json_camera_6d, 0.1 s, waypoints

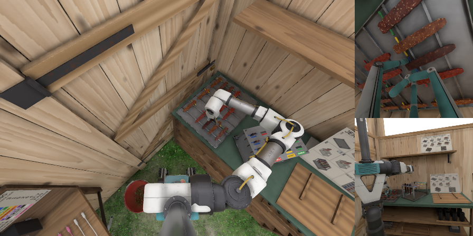R 252 3 1110, 18 24 95, -95 -21 23, 45, tips 0 -24 200, -38 -22 122, -17 10 200. Base. Camera 1033, 0 -41 -91
{"arm": {"position": [0.252, 0.003, 1.110], "rotation": [-0.253, 0.949, -0.187, -0.950, -0.208, 0.233], "gripper": 0.045, "thumb": [0.000, -0.024, 0.200], "index": [-0.038, -0.022, 0.122], "middle": [-0.017, 0.010, 0.200]}, "base": [0.000, 0.000, 0.000]}

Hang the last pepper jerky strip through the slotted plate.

{"arm": {"position": [0.245, -0.005, 1.077], "rotation": [-0.253, 0.948, -0.194, -0.950, -0.206, 0.235], "gripper": 0.030, "thumb": [0.000, -0.021, 0.199], "index": [-0.038, -0.022, 0.122], "middle": [-0.014, 0.007, 0.199]}, "base": [0.000, 0.000, 0.001]}
